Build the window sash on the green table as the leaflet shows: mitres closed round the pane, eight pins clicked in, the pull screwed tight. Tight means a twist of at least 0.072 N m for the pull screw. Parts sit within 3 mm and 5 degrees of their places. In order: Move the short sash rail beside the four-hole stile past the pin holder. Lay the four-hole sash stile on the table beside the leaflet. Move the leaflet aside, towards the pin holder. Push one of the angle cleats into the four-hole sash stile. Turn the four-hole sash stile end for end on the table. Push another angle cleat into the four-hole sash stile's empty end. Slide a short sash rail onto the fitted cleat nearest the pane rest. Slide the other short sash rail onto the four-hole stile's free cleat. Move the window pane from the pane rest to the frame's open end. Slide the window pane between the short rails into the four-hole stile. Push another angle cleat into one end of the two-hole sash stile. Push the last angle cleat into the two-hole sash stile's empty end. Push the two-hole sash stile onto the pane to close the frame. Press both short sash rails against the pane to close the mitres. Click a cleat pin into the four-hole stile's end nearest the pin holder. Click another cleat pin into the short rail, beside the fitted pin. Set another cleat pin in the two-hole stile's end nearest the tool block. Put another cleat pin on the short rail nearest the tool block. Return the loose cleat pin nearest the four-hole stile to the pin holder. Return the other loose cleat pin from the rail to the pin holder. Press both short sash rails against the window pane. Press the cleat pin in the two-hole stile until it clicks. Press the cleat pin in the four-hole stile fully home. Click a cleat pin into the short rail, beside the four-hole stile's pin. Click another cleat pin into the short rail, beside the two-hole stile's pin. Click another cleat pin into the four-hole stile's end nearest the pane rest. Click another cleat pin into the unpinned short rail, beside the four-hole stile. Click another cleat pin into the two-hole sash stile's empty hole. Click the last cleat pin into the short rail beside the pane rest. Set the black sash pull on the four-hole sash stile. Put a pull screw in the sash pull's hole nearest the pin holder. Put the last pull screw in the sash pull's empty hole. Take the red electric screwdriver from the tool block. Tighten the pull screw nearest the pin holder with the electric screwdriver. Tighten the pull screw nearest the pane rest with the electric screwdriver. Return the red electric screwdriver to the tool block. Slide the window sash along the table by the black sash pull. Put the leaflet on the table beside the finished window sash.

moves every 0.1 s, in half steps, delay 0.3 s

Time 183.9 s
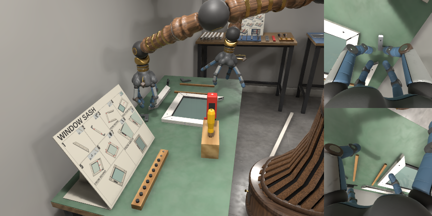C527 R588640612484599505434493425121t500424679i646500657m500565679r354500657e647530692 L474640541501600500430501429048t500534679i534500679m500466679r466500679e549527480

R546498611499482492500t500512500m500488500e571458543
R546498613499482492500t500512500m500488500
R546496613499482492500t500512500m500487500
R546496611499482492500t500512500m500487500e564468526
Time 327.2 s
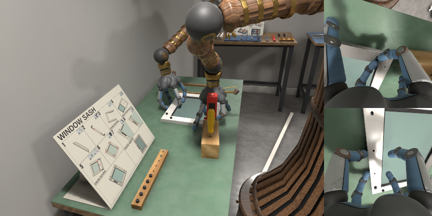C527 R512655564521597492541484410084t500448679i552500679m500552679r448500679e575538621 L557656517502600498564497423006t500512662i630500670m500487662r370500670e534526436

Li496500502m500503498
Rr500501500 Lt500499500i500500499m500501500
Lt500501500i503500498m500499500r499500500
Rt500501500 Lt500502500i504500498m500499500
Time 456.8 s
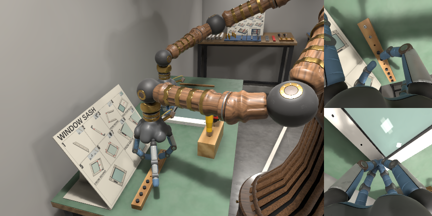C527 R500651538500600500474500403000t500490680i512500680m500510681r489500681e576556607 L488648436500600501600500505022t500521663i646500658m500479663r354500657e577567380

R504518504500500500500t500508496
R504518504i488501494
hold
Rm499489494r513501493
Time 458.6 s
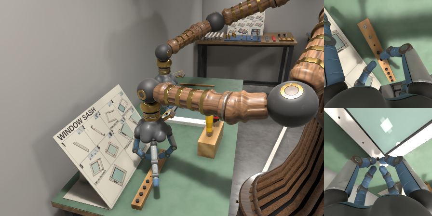C527 R500644538500600500475500403021t500479679i521499679m500520679r480500679e575553609 L488648436500600501600500505022t500521663i646500658m500479663r354500657e577567380

R508478507t500495499i505500500m500506500r495500499 L504516500498500500500
R517460517498498502500t500490499i511500500m500511500r489500499 L504534500
R539468542496494502500t500485500i515500500m500516500r484500500e526492558 L504536502e493508514
R564486568496492502500t500483500i518500500m500518500r482500500e550502587 L502528502498500500500
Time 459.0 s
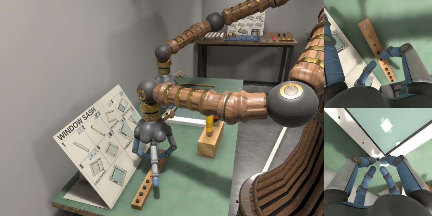C527 R500644539500600500475500403024t500478679i522500678m500522679r478500679e575554609 L488648436500600501600500505022t500521663i646500658m500479663r354500657e577567380

R579498583494490504500t500482500i518500500m500519500r481500500e569512602 L502520502
R586502589492490504500t500483500i519500500m500519500r481500500e581516601 L504516504
R586502589492490503500t500483500i519500500m500519500r481500500e588514595 L504508502
R586504589494490502500t500483500i519500500m500518500r482500500e592510588 L504506500
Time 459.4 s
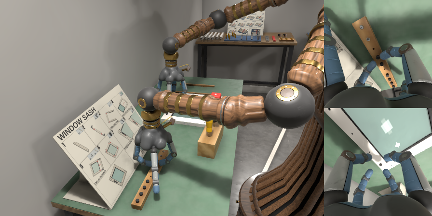C527 R510638549497600497479497402060t500459679i539500678m500539679r461500678e582552623 L488656435500600499600500504022t500521663i646500658m500479663r354500657e577569382

R586506587494490502500t500483500i519500500m500518500r482500500e597506584
R584504589494490502500t500482500i518500500m500518500r482500500e605504578
R584504589494490502500t500482500i518500500m500519500r481500500e611498571
R584504589494490504500t500482500i518500500m500519500r481500500e614494565 Lt500501502
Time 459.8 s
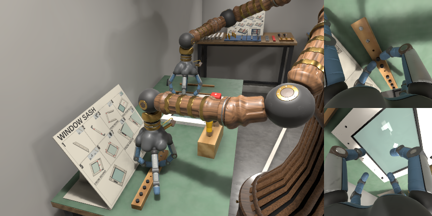C527 R529639568493599492487491401105t500437679i562500678m500562679r438500678e603555646 L488657436500600500600500505021t500520662i646500658m500480662r354500657e577570383

R584504589494490504500t500483500i518500500m500518500r482500500e618490559 Lm501499502
R586504587494490502500t500482500i518500500m500518500r482500500
R584502587494490504500t500484500i518500500m500518500r482500500
R584502587494490504500t500488501i517500500m500516500r484500500
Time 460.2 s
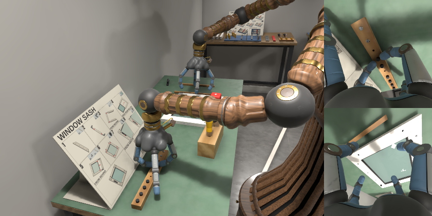C527 R547640588490599487495486401151t500414679i584500679m500585679r415500679e629555663 L488657436500600499600500505021t500520662i646500658m500480662r354500657e577570383

R584504587494490504500t500493501r490500500 Lt500502502m501499502
R582504587496490504500t500493500e617466519
R584502587496490504500t500496499m500501500e615462511 Lt500502503
R584502587496490504500t500499499e614464503 Lm501498503
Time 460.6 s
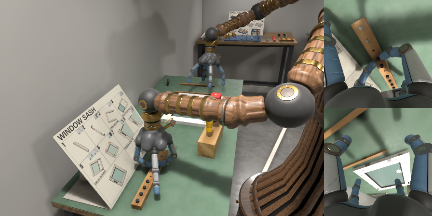C527 R565641607487597482504482402193t500394680i608500679m500608679r393500679e658551673 L488657436500600499600500505021t500520662i646500658m500480662r354500657e577570383

R583504585494490506500e612468495
R581502585494492506500
R577502581496492504500
R571502572496492504500 Lt500503502
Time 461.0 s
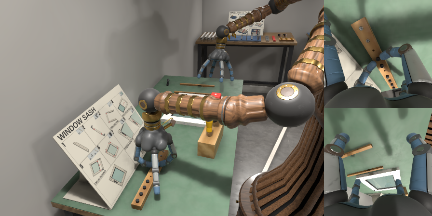C527 R584642627484596477513479403195t500390679i610500679m500610679r390500679e686544675 L488657436500600499600500505021t500520663i646500658m500480663r354500657e577570383

R556502557496494504500
R538500538498496502500e526472496
R519500517e502472506
R504498506e494490504
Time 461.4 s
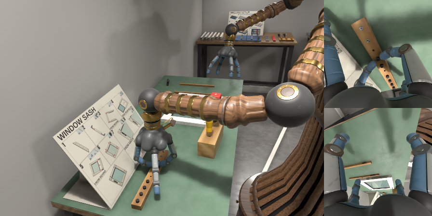C527 R600642644481594472520476405195t500391679i610500679m500610679r390500679e708537672 L488657436500600499600500505021t500520663i646500658m500480663r354500657e577570383

R500498498500500500500e494498502 Lt500503503
hold
Lm501497503
hold
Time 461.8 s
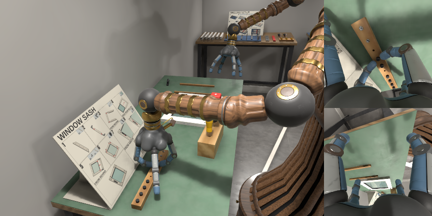C527 R603642648481594471521476405195t500391679i610500679m500610679r390500679e712534671 L488657436500600499600500505021t500521663i646500658m500480663r354500657e576570383

hold
R500498496
R500498494 Lm501496503
hold
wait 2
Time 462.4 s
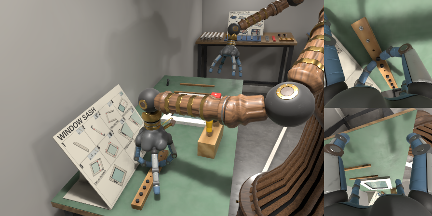C527 R603642647481594471521476405195t500391679i610500679m500610679r390500679e712533671 L488657436500600499600500505021t500521663i646500658m500480663r354500657e576569383

Lt500496501m501504501
Lt500495500m500505500
Lt500495500
Lt500495500m500505500
Lt500496501m500504501
Lt500501501m500499501
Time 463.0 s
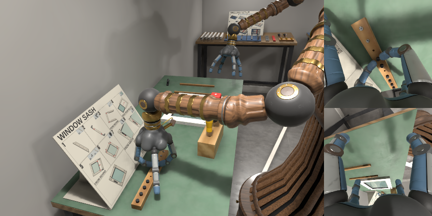C527 R603642647481594471521476405195t500391679i610500679m500610679r390500679e712533671 L488657436500600499600500505015t500517663i646500658m500483663r354500657e576570383

Lt500500499i498500502m500502498r503500503
Lt500499498i493500506m500503497r507500506
L502502498i492500506m500504498r507500506
L502494498i492500507r508500506
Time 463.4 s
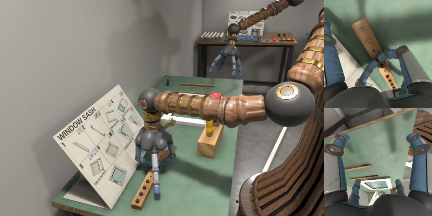C527 R603642647481594471521476405195t500391679i610500679m500610679r390500679e712533671 L488657436500600499600500505008t500513663i646500658m500486663r354500657e576570383

L502486498i492500506r508500506
L502476498i492500506r508500506
L502466502t500498499i493500505r508500505
L505454510i495500503r508500505
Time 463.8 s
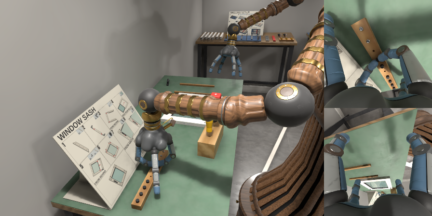C527 R603642647481594471521476405195t500391679i610500679m500610679r390500679e712533671 L488657436500600499600500505008t500514661i638500664m500487661r361500663e576570383

L508456532500498500500
L514476565502494500500i497500501r506500504e477500521
L520492591500492498500i496500502r505500503e472508536
L520498597500492498500i495500503e471514544
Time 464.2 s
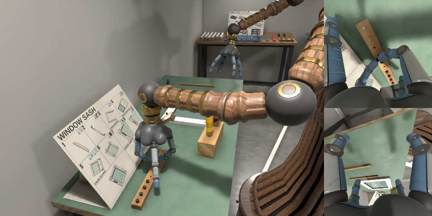C527 R603642647481594472521476405195t500391679i610500679m500610679r390500679e712533671 L488650437500600499600500505008t500514662i630500670m500487662r371500670e576567382

L520498597500492500500i495500503r501500500e471516546
L520498595500492500500e473516548
L520498595502494500500r501500500e471514552
L520498595502494500500e471512554
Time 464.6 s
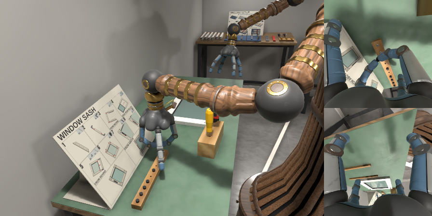C527 R603642647481594472521476405195t500391679i610500679m500610679r390500679e712533671 L492647455500600499599500510008t500514662i625500673m500487662r377500674e571569388

L522498595500492500500e472512558
L520498595500492502500e472510560
L520498595502492502500e472510562
L520498595502492500500e474510566
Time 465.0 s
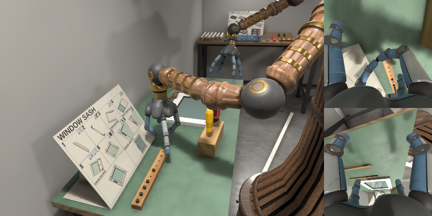C527 R603642647481594472521476405195t500391679i610500679m500610679r390500679e712533671 L496646476501600500599499516008t500514662i622500674m500487662r378500674e565572399

L520498593502492500500e474508570
L522498593500494500500e474504570
L522498593500494502500e476502572
L518498591502492502500e480502571
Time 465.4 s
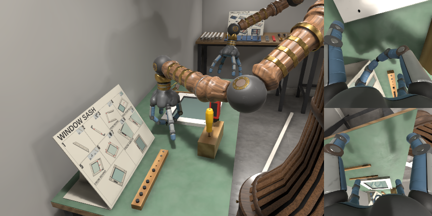C527 R603643647481594471521476405195t500391679i610500679m500610679r390500679e712533671 L500646498500600499597500522008t500514662i622500675m500487662r379500674e559574412

L517502577502494502500e486502563
L513512551502496502500e493506547
L508514526
L504508508
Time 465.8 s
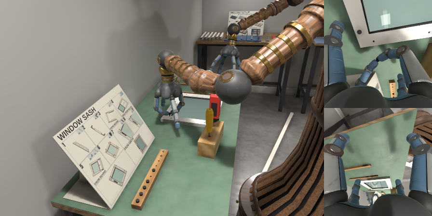C527 R603642647481594471521476405195t500391679i610500679m500610679r390500679e712533671 L504646519500600499596500528008t500514662i622500675m500487662r379500674e554575428

hold
hold
hold
hold
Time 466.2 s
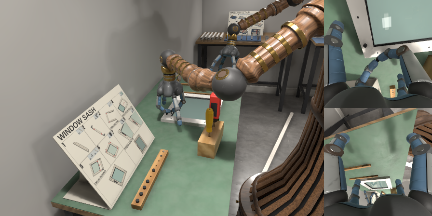C527 R603642647481594471521476405195t500391679i610500679m500610679r390500679e712533671 L506649527500600500595500530008t500514662i622500675m500487662r379500674e554576434

hold
L500500496
L499500492
hold
hold
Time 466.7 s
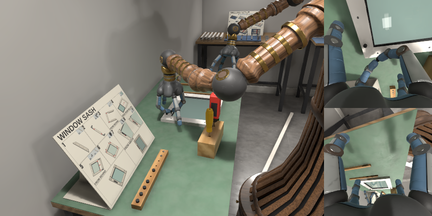C527 R603642647481594471521476405195t500391679i610500679m500610679r390500679e712533671 L506649527500600500595500530008t500514662i622500675m500487662r379500674e554576434

hold
L500512500500500498500
L500524500
L500524498
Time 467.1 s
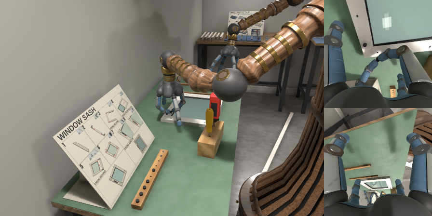C527 R603642647481594471521476405195t500391679i610500679m500610679r390500679e712533671 L506649527500600500595500530008t500514662i622500675m500487662r379500674e554576433

L500516496
L502508496
L502504496
L500502494
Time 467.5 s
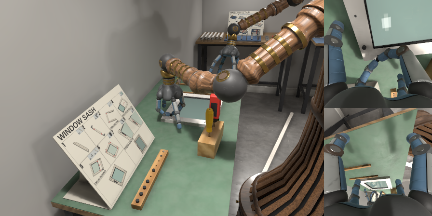C527 R603643647481594471521476405195t500391679i610500679m500610679r390500679e712533671 L505653527501600500595499530008t500514662i622500675m500487662r379500674e555577435

L500502494
L500502496
L502502498
L502502500
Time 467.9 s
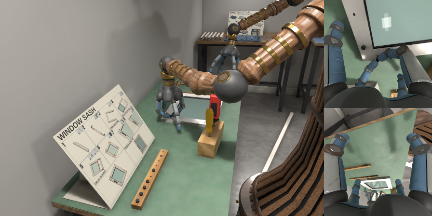C527 R603642647481594471521476405195t500391679i610500679m500610679r390500679e712533671 L505655526501600500595499530008t500514662i622500675m500487662r379500674e555578435

hold
L502502498
L504504496
hold
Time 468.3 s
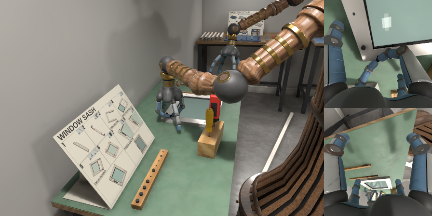C527 R603642647481594471521476405195t500391679i610500679m500610679r390500679e712533671 L505655526501600500595499530007t500514662i622500675m500487661r379500674e555578435

L502504498
hold
hold
hold
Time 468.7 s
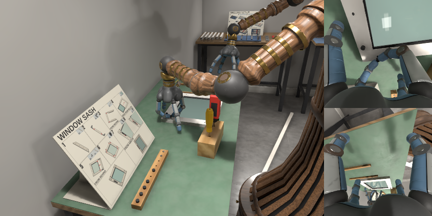C527 R603642647481594471521476405195t500391679i610500679m500610679r390500679e712533671 L505655526501600500595499530007t500514661i622500675m500487661r379500674e555578435

L502490498
L502476498t500497499i499500500m500502500e490488501
L500470498e488484499
L500470498e490486501
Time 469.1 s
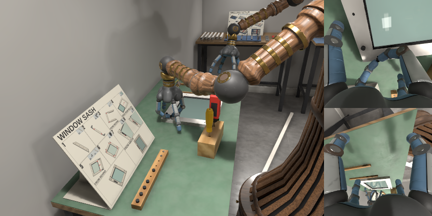C527 R603643647481594471521476405195t500391679i610500679m500610679r390500679e712533671 L505655526501600500595499530007t500514662i622500675m500487661r379500674e555578435

L502480498m500504497
hold
hold
hold
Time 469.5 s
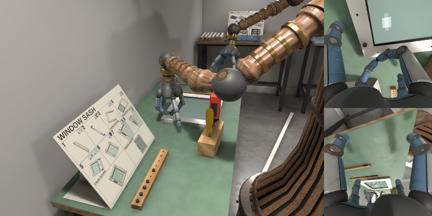C527 R603642647481594471521476405195t500391679i610500679m500610679r390500679e712533671 L505649526500600500595500530007t500513662i621500675m500486663r379500674e554576434

L504510500
L504520502500500502500
L504520502500500504500
L502514500
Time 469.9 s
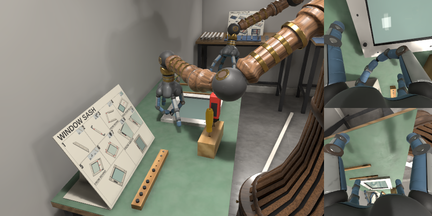C527 R603642647481594471521476405195t500391679i610500679m500610679r390500679e712533671 L505649526501600500595499530007t500513662i621500675m500486662r379500674e554576434

L500510496
L500506494
L500502494
L502502496
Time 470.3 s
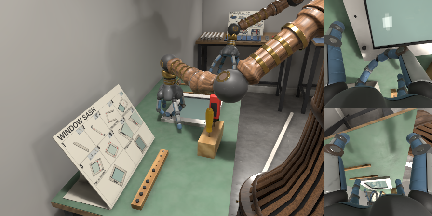C527 R603642647481594471521476405195t500391679i610500679m500610679r390500679e712533671 L506654527499600500595501530007t500513662i621500675m500486662r379500674e555578435

L502502498
L502502498
hold
L502502498
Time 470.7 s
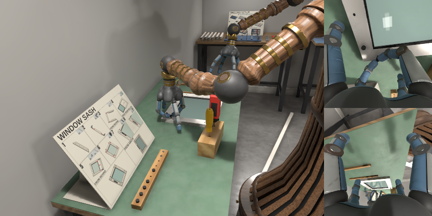C527 R603642647481594471521476405195t500391679i610500679m500610679r390500679e712533671 L505655526499600500595501530007t500513662i621500675m500486662r379500674e555578434

hold
L504502498
hold
L502502496
